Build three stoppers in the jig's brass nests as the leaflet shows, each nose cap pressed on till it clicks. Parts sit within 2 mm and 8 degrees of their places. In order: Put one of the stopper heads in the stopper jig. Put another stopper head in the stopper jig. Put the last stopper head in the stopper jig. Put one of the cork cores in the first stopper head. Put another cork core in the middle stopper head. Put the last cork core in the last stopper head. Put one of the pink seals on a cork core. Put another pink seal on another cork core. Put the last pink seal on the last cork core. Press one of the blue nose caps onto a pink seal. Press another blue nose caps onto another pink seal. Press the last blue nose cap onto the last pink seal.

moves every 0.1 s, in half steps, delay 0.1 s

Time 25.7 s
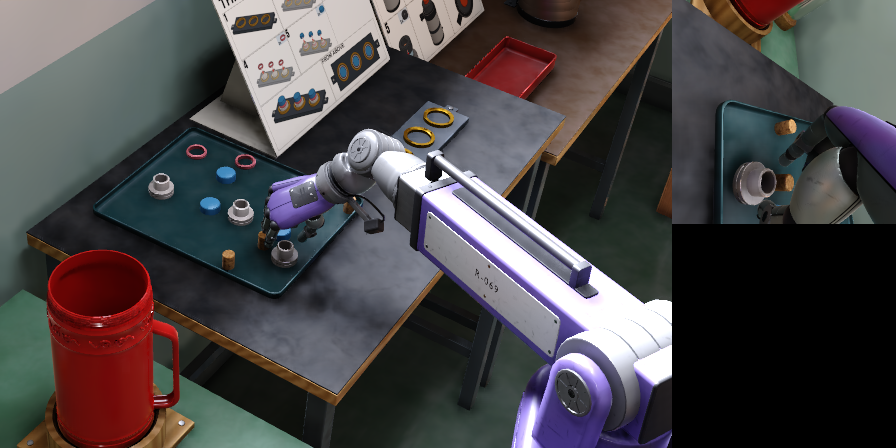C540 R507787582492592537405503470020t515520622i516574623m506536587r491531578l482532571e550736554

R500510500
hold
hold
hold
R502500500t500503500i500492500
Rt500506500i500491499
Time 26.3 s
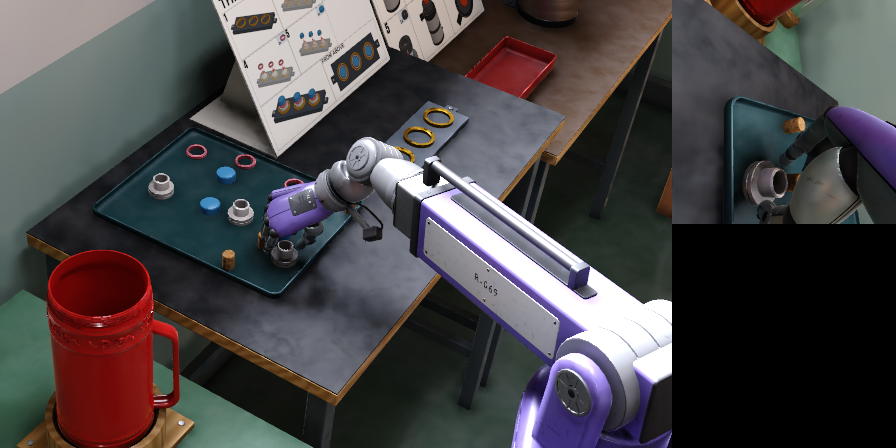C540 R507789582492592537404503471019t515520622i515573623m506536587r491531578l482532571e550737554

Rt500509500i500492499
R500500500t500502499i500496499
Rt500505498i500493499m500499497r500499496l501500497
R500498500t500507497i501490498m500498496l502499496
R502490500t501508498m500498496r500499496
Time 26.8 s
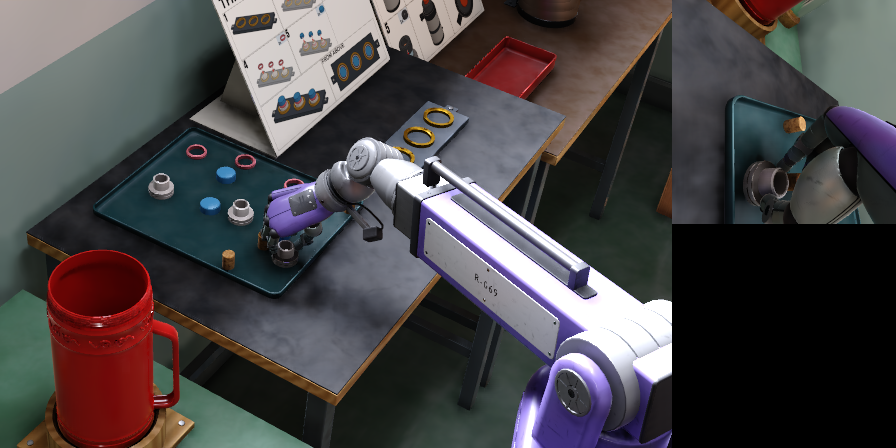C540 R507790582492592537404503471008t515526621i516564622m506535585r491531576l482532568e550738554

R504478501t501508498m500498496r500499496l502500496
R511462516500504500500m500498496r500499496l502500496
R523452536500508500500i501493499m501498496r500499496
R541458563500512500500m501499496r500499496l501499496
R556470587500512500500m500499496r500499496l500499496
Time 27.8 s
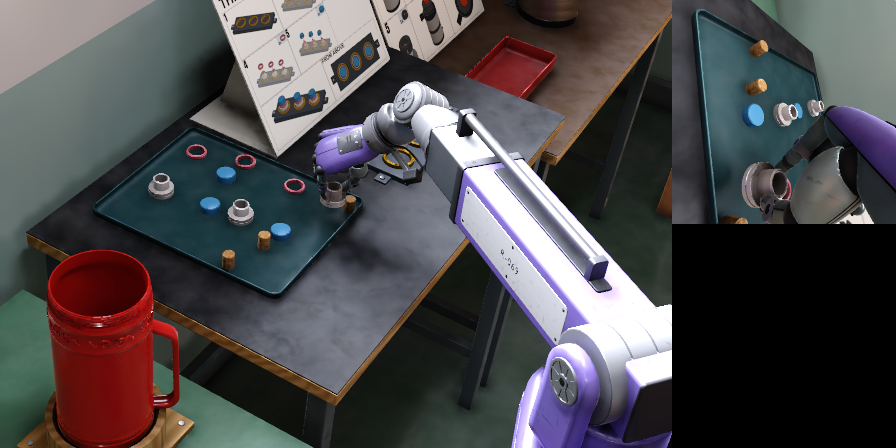C540 R528779615497592538401503486006t515526622i516562622m507531573r492528566l483530558e565729579

R566498601502514500500t501508498i500495499m500501498r500500497l501501500
R566498601502516500500t501506498i500496499m500501500r500501498l501501502
R566498601500516498500t501506499i501497500m500501502r500501500l500500503
R566498601500514498500m500501504r500501502l500500504
R566500601502514500500t501509498i501494499m500501503
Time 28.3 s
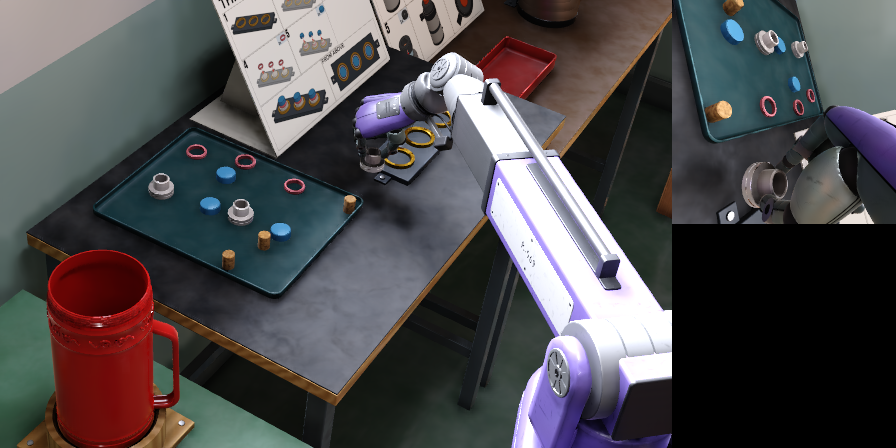C540 R545779640502593537400503499007t516525622i516563622m507533574r492529567l483531559e576729601

R566500599502514500500t501510497i501492498m500501500r500500498l501500501
R566498599502514500500t501511497i501491498m500500497l501500499
R566498601502514500500t501510498
R564498600502514500500t501511497i501489497m500499497r499500497
R566498599502516500500i501488497r499500497l500500499
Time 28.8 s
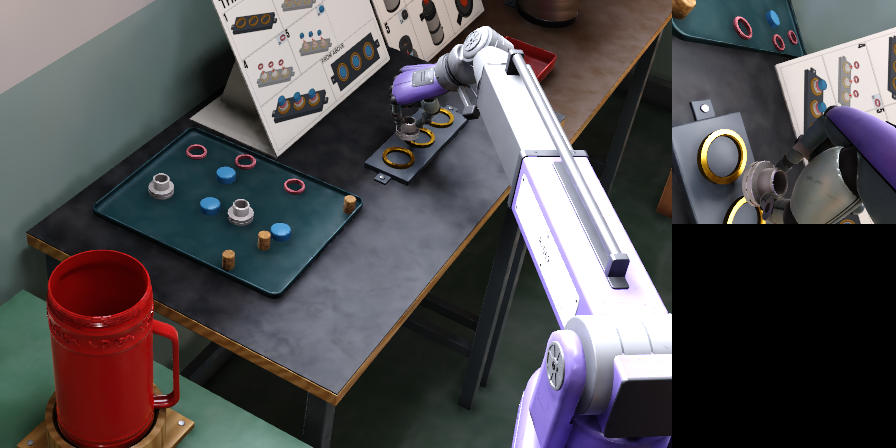C540 R563779669507593537401503512006t516527622i516563622m507533572r492529566l483531558e589730623

R563498596502514500500m500500498
R557504587502512500500
R546510571502510498500r500500498
R529516545502508498500
R515518524
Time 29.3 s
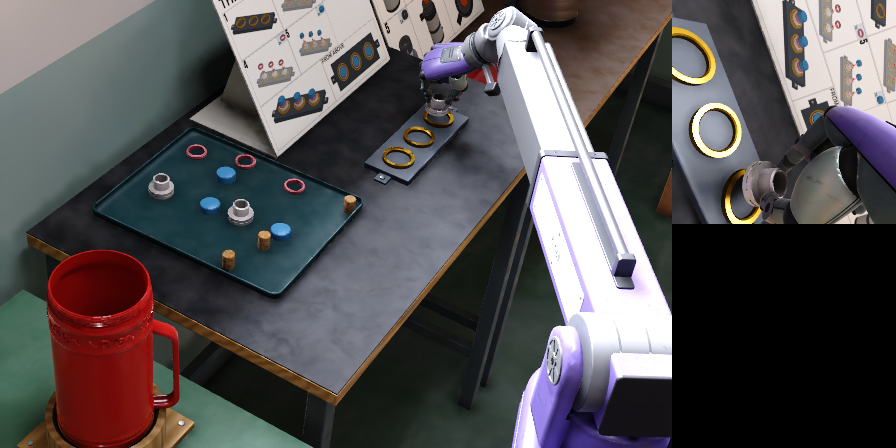C540 R575781686511592537402503520006t516527622i516563622m507533570r492529564l483531557e598731640

R505512507
hold
hold
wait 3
R499496496
R499494496
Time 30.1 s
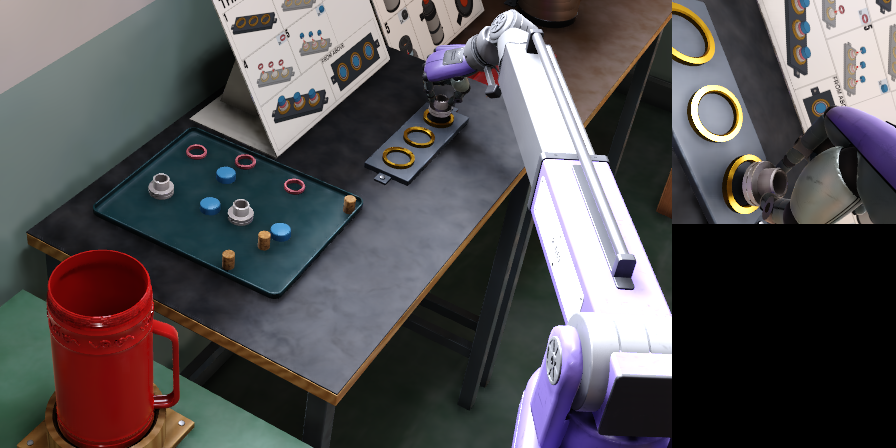C540 R575783687511592537402503521006t516527622i516563622m507533570r492529564l483531557e598733641

hold
hold
hold
R500500498
R498504498
R498508498
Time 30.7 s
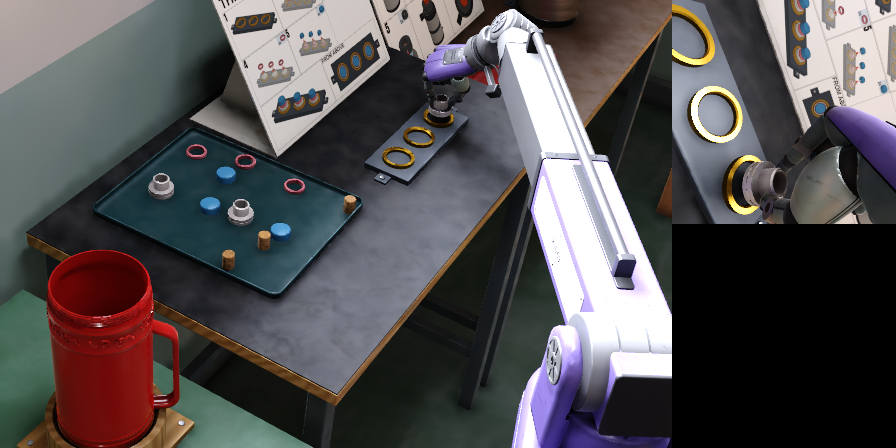C540 R575784687511592537402503521006t516527622i516563622m507533570r492529564l483531557e598733641

R500510498
R500510498
R500510498
R500510498
R500510498
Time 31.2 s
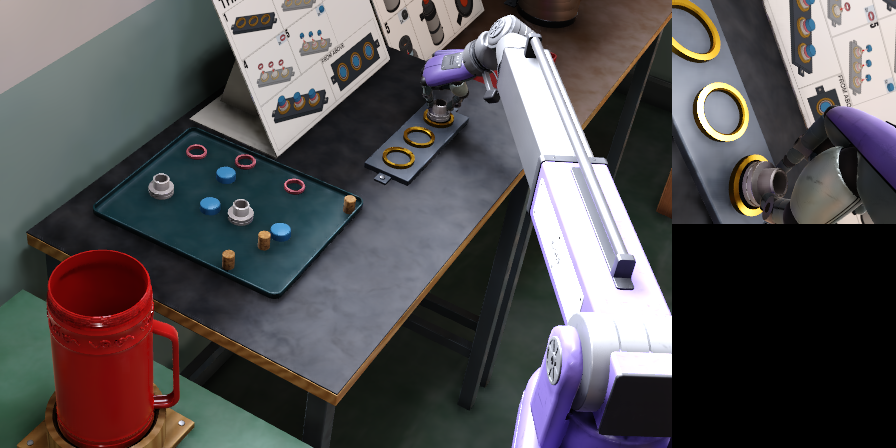C540 R575787687511592537402503521006t516526622i516563622m507533570r492529564l483531557e598736641

R500508498
hold
Rt500511497
hold
hold
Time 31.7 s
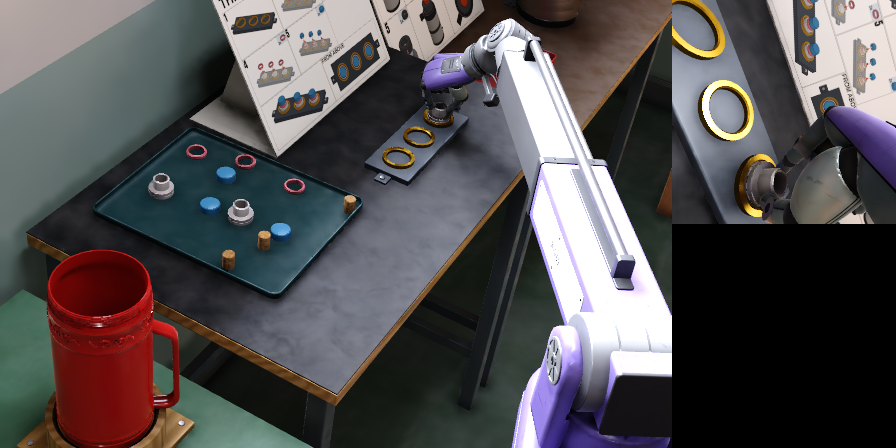C540 R575788687511592537402503521006t516526622i516563622m507533570r492529564l483531557e598737641

Rt500506499i501494499r500500499
Rt501500500i500499500r500500499
Rt500499500i500501500r499500500
R500498498r499500500
Rt500499500i500501500r500500499
R500494498i500501500r500500499
R500484498t500495500i500506500m500500501r500500501l500500501
R495472497i500508500m500502505r500500503l500500502
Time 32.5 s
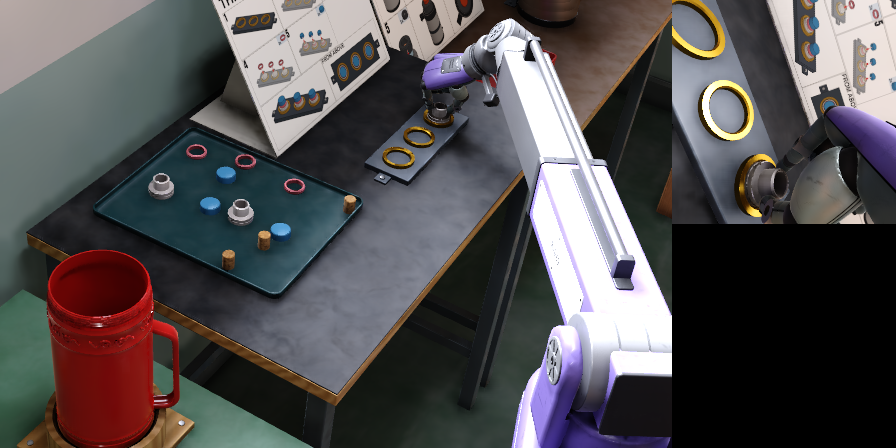C540 R575787687511592537402503521011t515523622i516565623m507533570r492529565l483531557e598736641

R480464481500498500500t500497500i500508500m500501510r500502509l500500509
R460464461500494500500m500500510l500500506
R440474440500490500500m499501509r499501506l500501509
R423486427500488500500i500502500m499503505r499501505
R415494421500486502500m499503504r499501503l500501503
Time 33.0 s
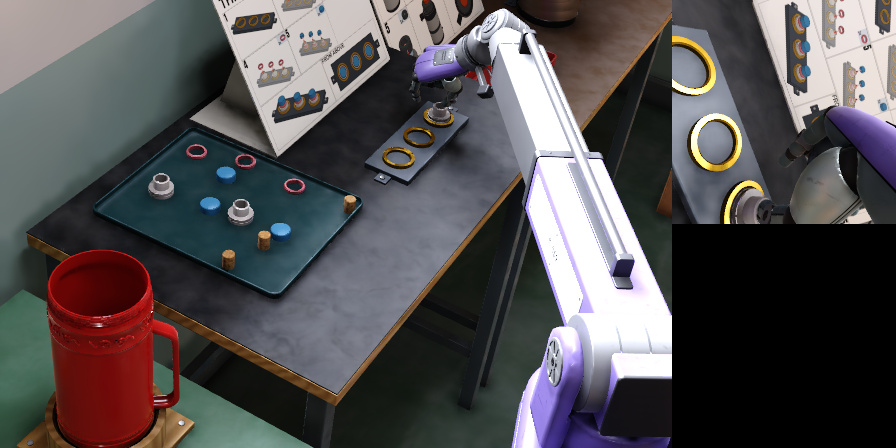C540 R566780679509592538401503516018t515520622i516573623m507534582r492530574l482531566e590730632

R415498419500486502500m500501503r500501503l500501502
R417498418500484500500i499500500m500500502l500501502
R417498420500486500500m500500502
R415498421500486500500l500501502
R415498421500486500500
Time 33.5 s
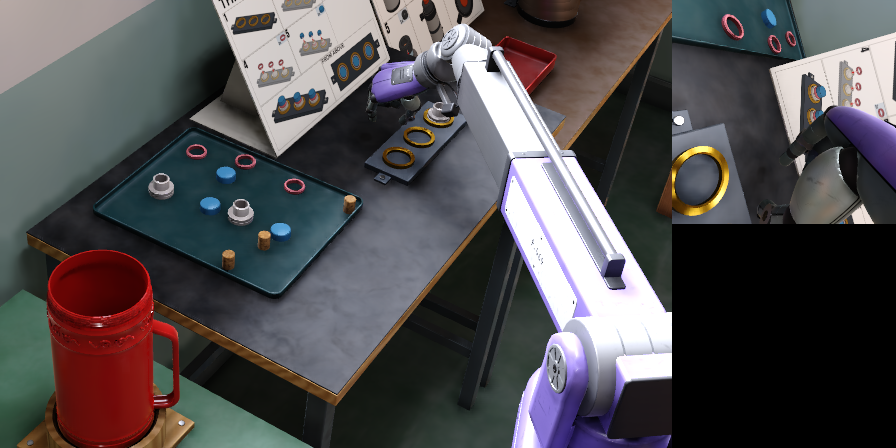C540 R545780659505592539400503504020t515520622i515575623m506536586r491531578l482532569e574730615

R418498422500486500500
R418498422500486502500
R417498420500486502500
R415498421500484502500
R415498421500484500500
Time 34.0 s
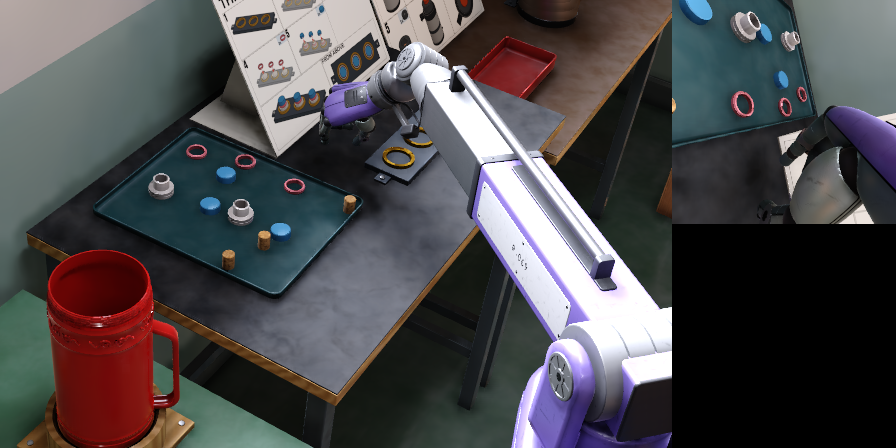C540 R524780640500592540400503492020t515520622i515575623m506536586r491531578l482533570e558730600

R418500422500486500500
R417500420500486500500
R417498420500486502500
R415498421500486502500
R420500424500486502500
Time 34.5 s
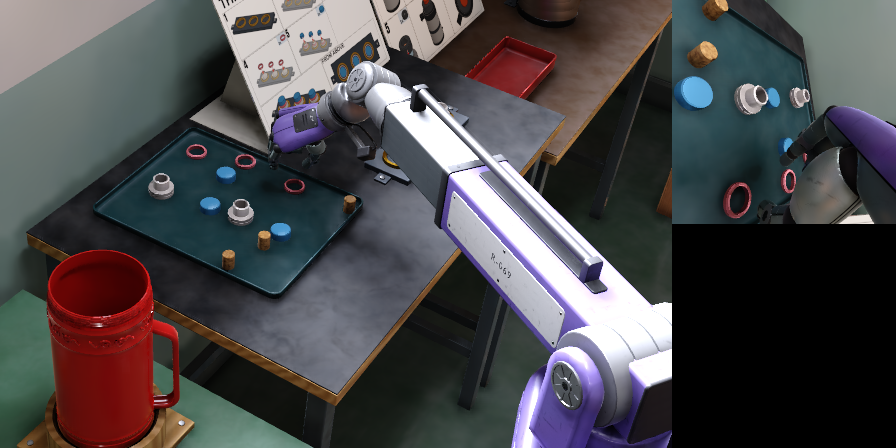C540 R501780618494591541402503479020t515520622i515575623m506536586r491531578l482533570e542730585

R428506432500488500500
R442512444500490500500
R463516464500492500500
R480518479
R492512491498498502500
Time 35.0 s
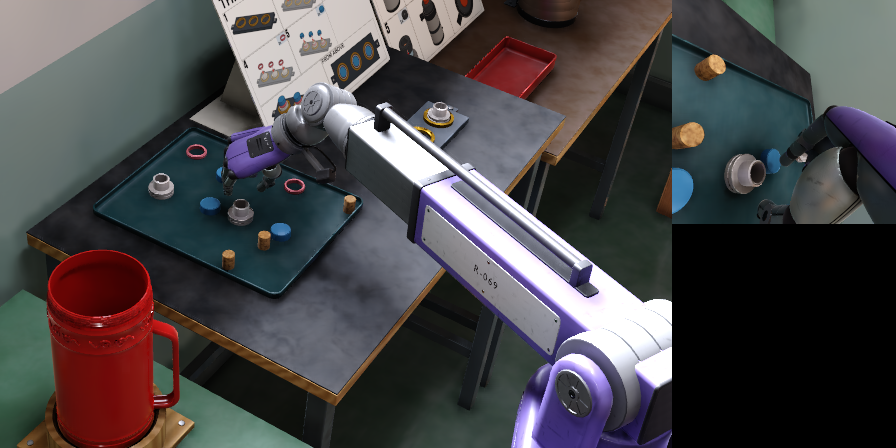C540 R488783606492591541404504472020t515520622i515575623m506536586r491531578l482533570e532733576

hold
hold
hold
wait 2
R502500502
hold
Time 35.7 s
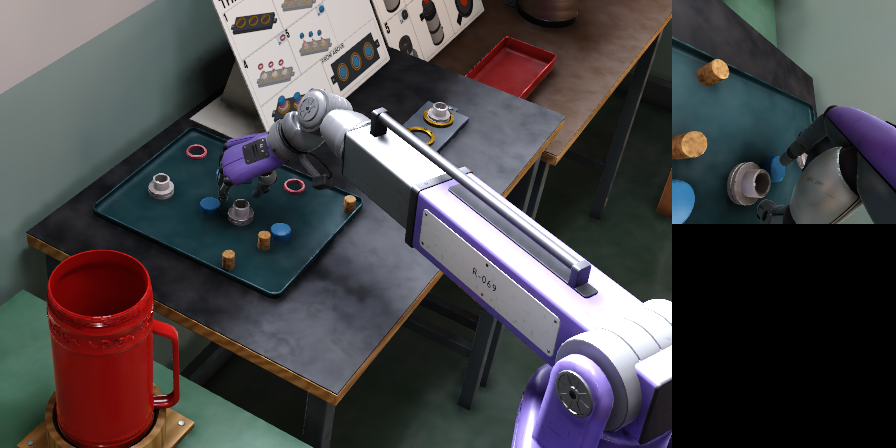C540 R487784606491591540404503471020t515520622i515575623m506536586r491531578l482533570e532734576

hold
R502498498
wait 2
R502510500
R504522499
R504526499
